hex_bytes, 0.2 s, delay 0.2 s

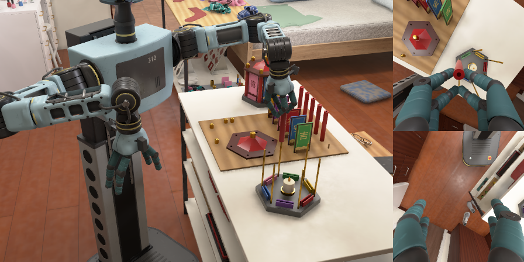R -166 665 902, 0 100 0, 68 0 74, 112, tips 19 -66 131, 19 66 131, -19 66 131, -19 -66 131. L 260 682 1260, 12 99 11, 67 0 -74, 11, tips 18 14 130, 19 -13 130, -19 -5 130, -19 5 130. Base. Camera 979, -1 51 86, 100 1 0

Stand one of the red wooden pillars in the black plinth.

8008008008008008000008008008008008008008008008008008008007DC805912800800800FFF800800800800800800800800800800800800800800800
